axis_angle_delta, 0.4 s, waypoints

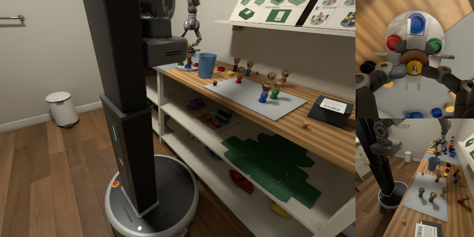R 597 373 1016, 0 0 -100, -69 72 0, 23, tips 0 -24 158, 30 122 159, 0 22 161, -30 123 159. Base. Camera -310 -583 1226, 54 64 -55, 78 -63 3

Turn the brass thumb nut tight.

position: -0.1 0.1 0.0; rotation: 0.00 0.00 1.00 14.8; gripper: 0.7; thumb: 0.0 0.3 -0.2; index: 0.0 -0.4 0.3; middle: 0.0 -0.8 -0.3; ring: 0.0 -0.3 0.2
base: 0.0 0.0 0.0
